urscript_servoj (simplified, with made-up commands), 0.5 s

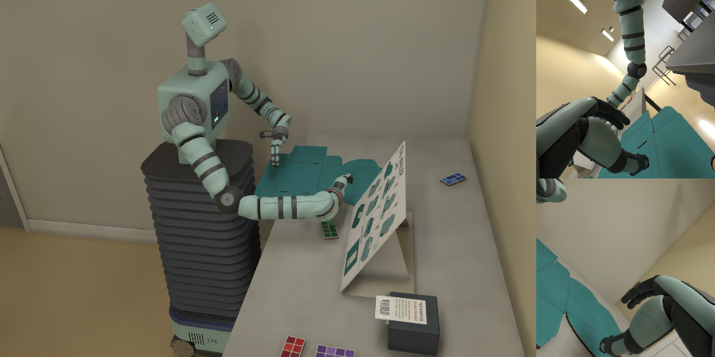R joints 35 30 -16 66 138 -72 -65, 556 -137 62, 22 68 -70, 23 66 72, 54, tips 13 6 105, 17 72 105, 3 72 105. L joints 18 46 -45 132 79 -41 -17, 281 11 68, 8 -53 -85, -14 84 -53, 49, tips 13 -11 105, 17 -71 106, 4 -74 105. Torso joints 289. Base. Camera 687 -1552 922, -24 84 -49, 97 23 -7
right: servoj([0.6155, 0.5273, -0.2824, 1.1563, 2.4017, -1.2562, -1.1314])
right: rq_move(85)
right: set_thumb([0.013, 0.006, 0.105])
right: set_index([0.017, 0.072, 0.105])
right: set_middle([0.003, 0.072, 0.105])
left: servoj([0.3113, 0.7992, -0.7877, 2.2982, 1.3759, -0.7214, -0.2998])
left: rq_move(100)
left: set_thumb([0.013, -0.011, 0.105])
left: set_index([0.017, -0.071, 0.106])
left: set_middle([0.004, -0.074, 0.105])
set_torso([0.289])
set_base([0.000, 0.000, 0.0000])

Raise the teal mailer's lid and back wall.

right: servoj([0.7257, 0.4066, -0.1860, 0.7952, 2.4998, -1.5227, -1.2758])
right: rq_move(118)
right: set_thumb([0.013, 0.010, 0.105])
right: set_index([0.017, 0.067, 0.105])
right: set_middle([0.004, 0.067, 0.105])
left: servoj([0.3022, 0.7116, -0.9240, 2.2206, 1.3949, -0.6728, -0.4956])
left: rq_move(123)
left: set_thumb([0.013, -0.012, 0.105])
left: set_index([0.017, -0.066, 0.106])
left: set_middle([0.004, -0.067, 0.105])
